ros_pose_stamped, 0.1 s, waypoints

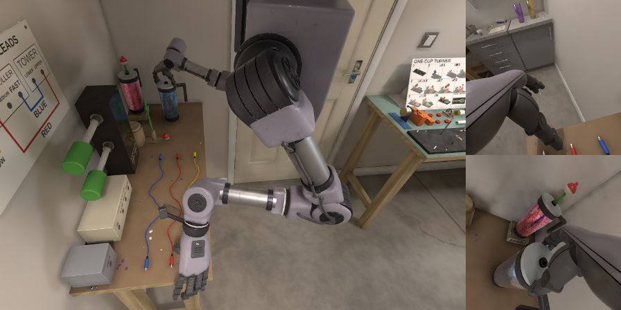R 548 -455 217, -3 -19 -98, 98 -21 1, 83, tips 14 -1 125, 25 97 126, 5 98 125, -12 43 56, -28 40 51. L 196 374 145, 39 3 -92, 42 -90 14, 96, tips 15 12 123, 26 -105 124, 5 -106 125, -16 -106 122, -40 -102 103. Base. Camera 28 593 813, 11 -71 -70, -98 -19 3
right_pose: {position: {x: 0.5478, y: -0.4548, z: 0.2171}, orientation: {x: 0.775, y: 0.625, z: -0.071, w: 0.065}}
right_gripper: {position: 0.0833}
right_thumb: {thumb_x: 0.0137, thumb_y: -0.0006, thumb_z: 0.1250}
right_index: {index_x: 0.0251, index_y: 0.0975, index_z: 0.1258}
right_middle: {middle_x: 0.0050, middle_y: 0.0980, middle_z: 0.1254}
right_ring: {ring_x: -0.0118, ring_y: 0.0430, ring_z: 0.0559}
right_little: {little_x: -0.0277, little_y: 0.0401, little_z: 0.0512}
left_pose: {position: {x: 0.1962, y: 0.3736, z: 0.1450}, orientation: {x: 0.954, y: 0.225, z: 0.195, w: 0.028}}
left_gripper: {position: 0.0960}
left_thumb: {thumb_x: 0.0150, thumb_y: 0.0120, thumb_z: 0.1231}
left_index: {index_x: 0.0259, index_y: -0.1054, index_z: 0.1244}
left_middle: {middle_x: 0.0050, middle_y: -0.1062, middle_z: 0.1253}
left_ring: {ring_x: -0.0161, ring_y: -0.1063, ring_z: 0.1217}
left_little: {little_x: -0.0397, little_y: -0.1020, little_z: 0.1032}
base: {forward: 0.0000, left: 0.0000, turn_left: 0.000}

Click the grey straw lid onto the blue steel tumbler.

right_pose: {position: {x: 0.5468, y: -0.4548, z: 0.2171}, orientation: {x: 0.774, y: 0.625, z: -0.072, w: 0.064}}
right_gripper: {position: 0.0758}
right_thumb: {thumb_x: 0.0137, thumb_y: -0.0016, thumb_z: 0.1250}
right_index: {index_x: 0.0251, index_y: 0.0985, index_z: 0.1258}
right_middle: {middle_x: 0.0050, middle_y: 0.0990, middle_z: 0.1254}
right_ring: {ring_x: -0.0117, ring_y: 0.0431, ring_z: 0.0559}
right_little: {little_x: -0.0273, little_y: 0.0392, little_z: 0.0511}
left_pose: {position: {x: 0.1958, y: 0.3737, z: 0.1448}, orientation: {x: 0.954, y: 0.225, z: 0.195, w: 0.028}}
base: {forward: 0.0004, left: 0.0000, turn_left: 0.000}
